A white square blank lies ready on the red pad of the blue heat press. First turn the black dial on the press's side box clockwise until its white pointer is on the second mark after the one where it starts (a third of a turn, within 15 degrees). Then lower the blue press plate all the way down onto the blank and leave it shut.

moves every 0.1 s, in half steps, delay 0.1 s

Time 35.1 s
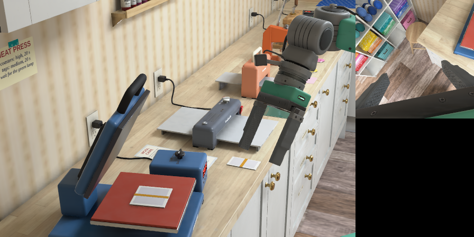C524 R538633500458584466458515590110e646591507

hold
R489506514500502500500
R471514537500506500500
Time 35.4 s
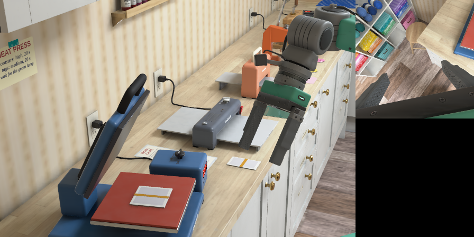C524 R538633500458584466458515590110e646591507

R448526566500518497500
R432534588502536496500
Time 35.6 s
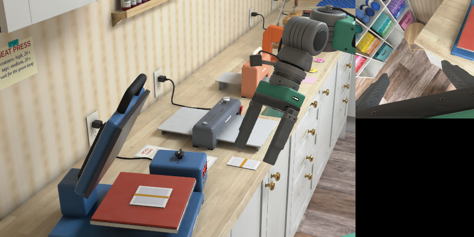C524 R534634505457584467461516591110e644591508

R428538602502552496500
R430542614502564496460
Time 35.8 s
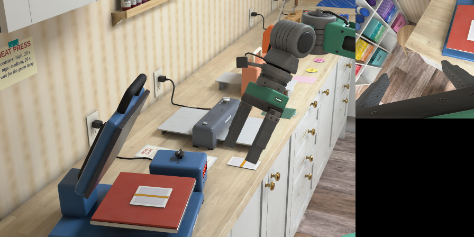C524 R527638513455585473474516595110e640590509

R435544620502570496460
R439544622500568497460
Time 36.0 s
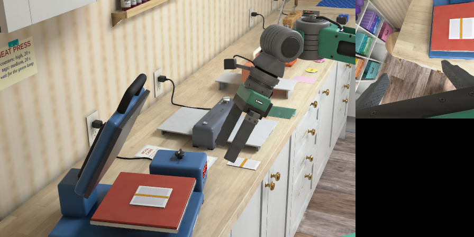C524 R520642525452586483495517598110e638591511

R446544624499566496500
R451544624499564496460
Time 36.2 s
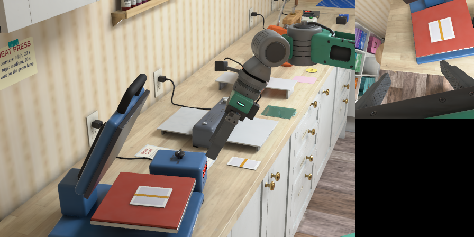C524 R514647536451587493518518597099e635592512

R456546623498560494460
R461548624495556491468
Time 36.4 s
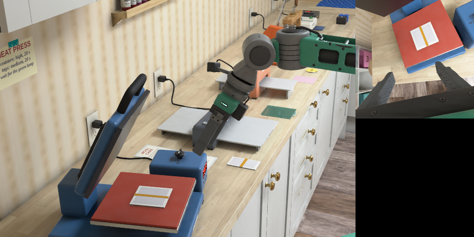C524 R509651548453588502538518591081e630592515

R466548626493552488500
R470550625491550486500
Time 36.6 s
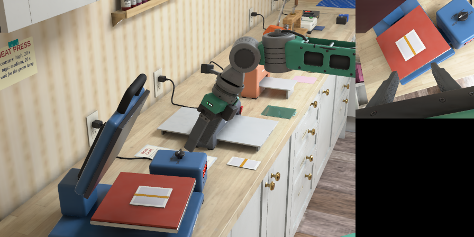C524 R506656560457590508554519582063e622593518

R476552623490548485500
R479552623488546482500
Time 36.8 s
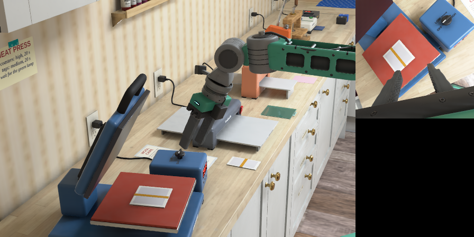C524 R503661572464593511568518571054e613595523

R481554623488544479500
R483558622487540477500
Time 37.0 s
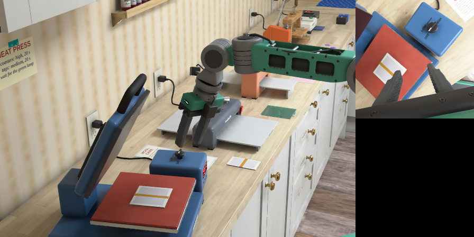C524 R501666584472595511579516560054e604598530

R485560612488534479500
R485558602492526483500
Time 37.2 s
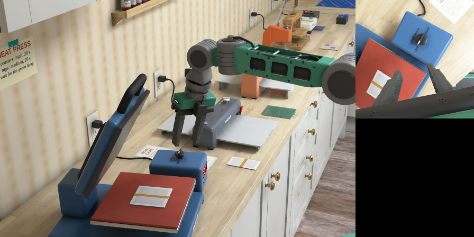C524 R499672596481598509587512548054e593605538

R483554581496516488500
R483550555498508494500
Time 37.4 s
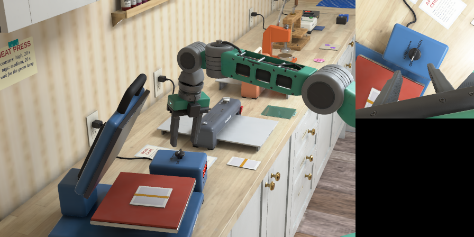C524 R498677606488599508591508540054e584614546

R487536531
hold
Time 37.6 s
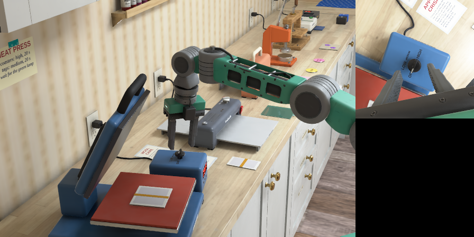C524 R496682611490599507592507538054e579622551

R497504503
hold
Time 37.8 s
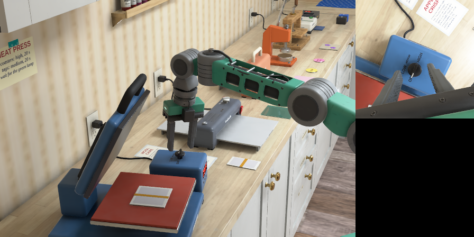C524 R496683612490599507592507538054e578625553

hold
R497514500500500500489
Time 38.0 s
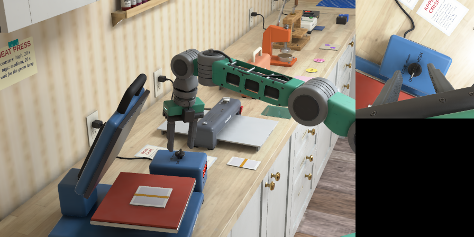C524 R496684612489599507592507538054e578625552

R497528500
R497534500
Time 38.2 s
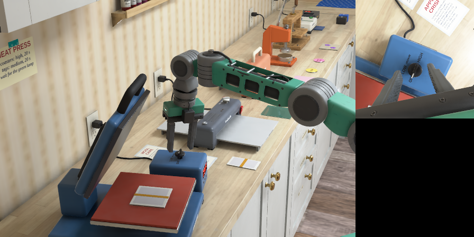C524 R496685611489599507592507538054e578625552

R498526501
R498514501
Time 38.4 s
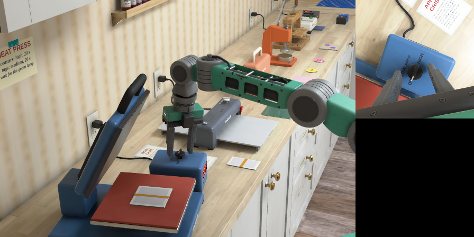C524 R495689612490599507592507538050e578625552

hold
R500502500
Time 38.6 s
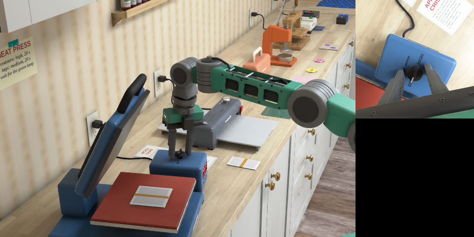C524 R495690612489599507592507538043e578626552

R500500500500500500460
R500500500500500500460
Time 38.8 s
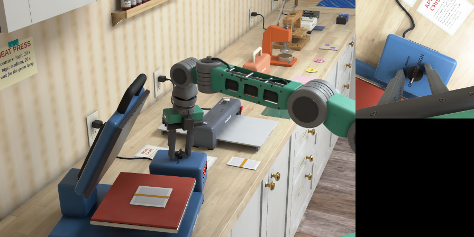C524 R495690612489599507592507538038e578626552

R500500500500500500466
hold
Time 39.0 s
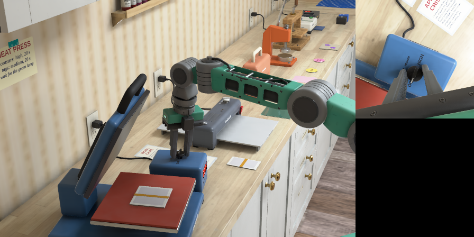C524 R495690612489599507592507538031e578626553

R500500500500506500500
R500500500498528501500
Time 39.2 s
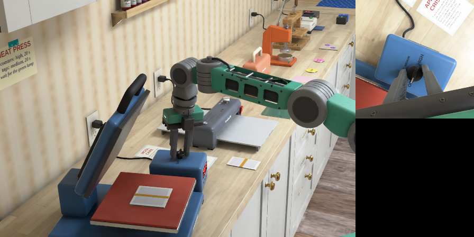C524 R495690612489599507592507538031e578626552

R500500500495554504500
R500500500491584508500
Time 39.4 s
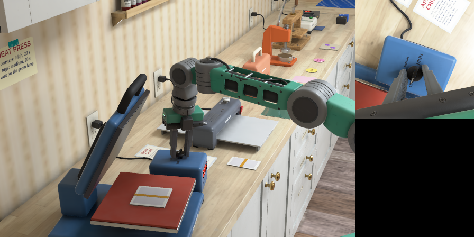C524 R495690612490599508596507527031e578626552

R499500498489606512500
R500500500489616512500
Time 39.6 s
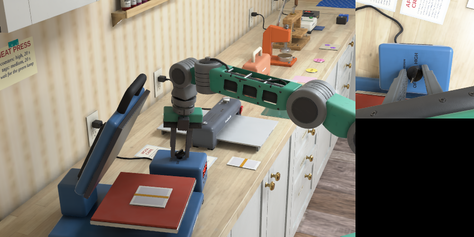C524 R495690612490599508599510496031e577626552

R500500500488618510500
R500500500486618511500
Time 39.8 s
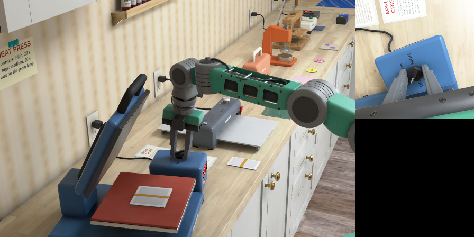C524 R495690612490599508589512457031e578625552

R498500501488620510500
R498500501488618510500
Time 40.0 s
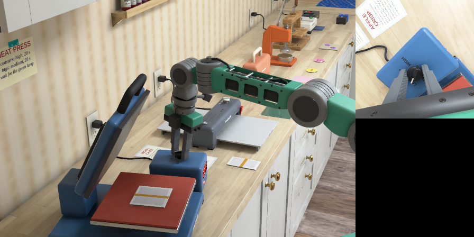C524 R495690612489599507565513425031e578625552

R498500501488614510500
R497500500488596507500
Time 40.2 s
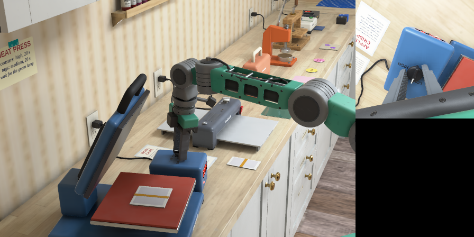C524 R495690612489599509530512405031e578625552

R497500500489574506500
R497498500493542503500
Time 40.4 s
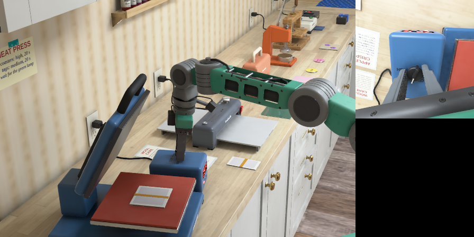C524 R495690612490599509498509400031e578624551

hold
hold
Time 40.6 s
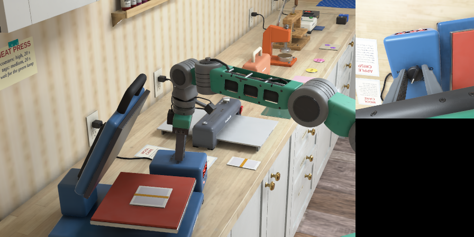C524 R495690612490599509486508401031e578624551

hold
R498498501497498503511
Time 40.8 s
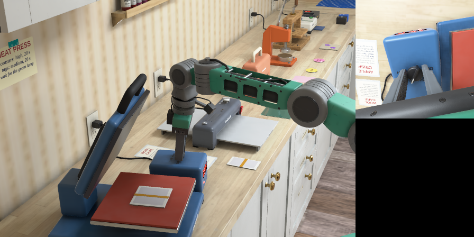C524 R495690612490599509486507401031e577625551

hold
hold
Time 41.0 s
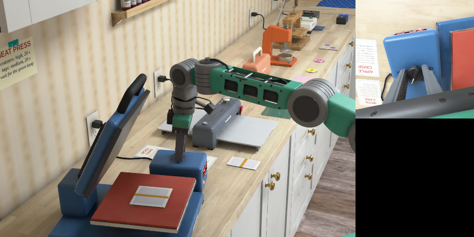C524 R495690612490599509486507401031e578625551

hold
hold
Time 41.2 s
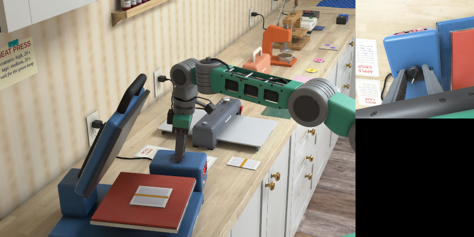C524 R495690612489599508486507401037e578624551

hold
R502486496500500500505
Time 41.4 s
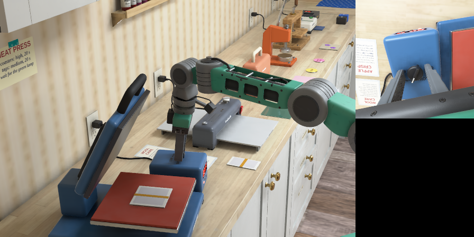C524 R495690612489599508486506401042e578625552

R507464492
R510434481500508503500
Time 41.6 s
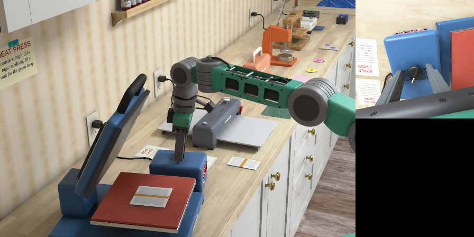C524 R495688611489599508486506401047e578624552

R514412470499522511500
R514396460499540521500
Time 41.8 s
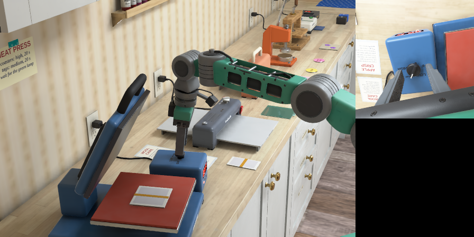C524 R497681610488599508482506402047e580621551

R514392450496556529500
R507390442491566536500
